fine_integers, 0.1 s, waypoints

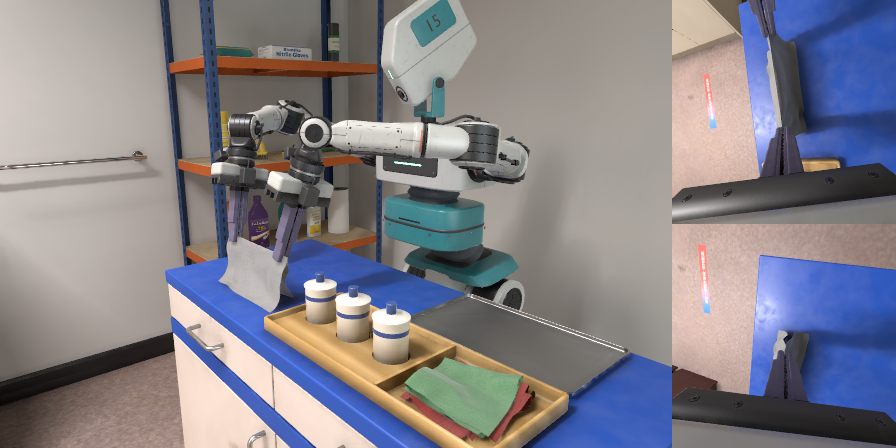R 627 -87 104, 22 15 -96, -97 -2 -23, 2. L 622 107 105, 23 -20 -95, -97 -2 -23, 2. Base. Camera 1114 934 404, -59 -77 -24, -79 61 -1
62693,-8701,10393,-20708,19951,-836,188,62198,10728,10488,-21735,21875,-4812,195,0,0,0

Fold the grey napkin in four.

63567,-8441,12385,-20397,19545,-1493,0,63108,10955,12527,-21225,21525,-5441,0,56,1,-1
